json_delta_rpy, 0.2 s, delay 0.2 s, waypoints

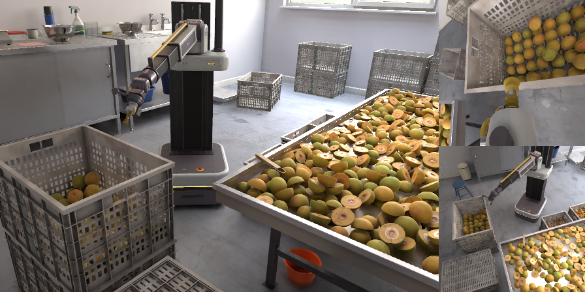R 841 -285 789, 72 -28 -64, -59 -72 -36, 40. Camera 2241 -37 1276, -92 9 -39, 9 100 3

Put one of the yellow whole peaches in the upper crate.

{"arm": {"position": {"x": 6.7, "y": 105.8, "z": 4.5}, "rotation": {"roll": 2.2, "pitch": -5.3, "yaw": 5.0}}}
